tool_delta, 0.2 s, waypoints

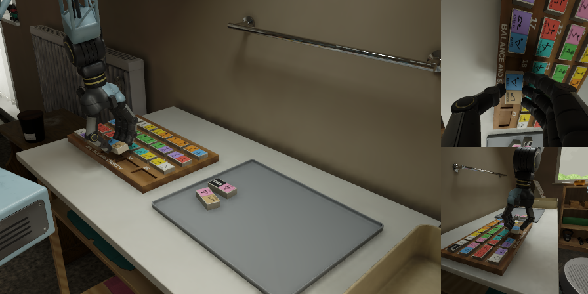R -298 533 1120, 16 98 8, 65 -16 74, 31, tips 0 -29 175, 30 25 178, 0 25 178, -30 25 178. Camera 1365, 1 44 90, 100 -1 0

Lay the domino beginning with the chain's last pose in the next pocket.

R517499502499498509485t500516495i500491497m500490497r500491498
